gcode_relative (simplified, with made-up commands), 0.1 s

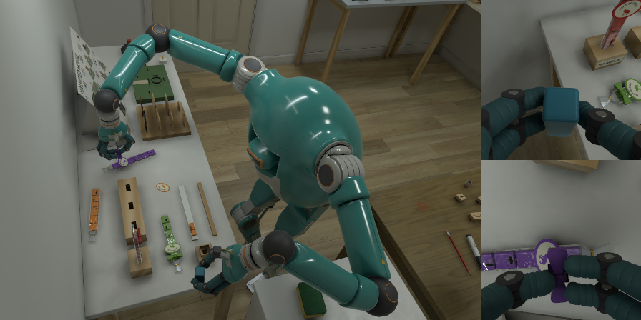R 545 -281 77, -1 0 -100, 100 3 -1, 7, tips 0 -13 129, 12 11 131, -12 10 131. L 511 279 172, 59 -37 -72, -54 -84 0, 17, tips 0 17 145, 12 -17 146, -12 -17 146. Base. Camera 714 620 1040, -42 -53 -74, -85 51 11

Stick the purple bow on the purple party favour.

T1 G91 G1 X4.1 Y-8.2 Z1.2 A-0.2 B0.0 C0.7 S0.0
T2 G91 G1 X0.0 Y0.0 Z0.0 A0.0 B0.0 C0.0 S2.8
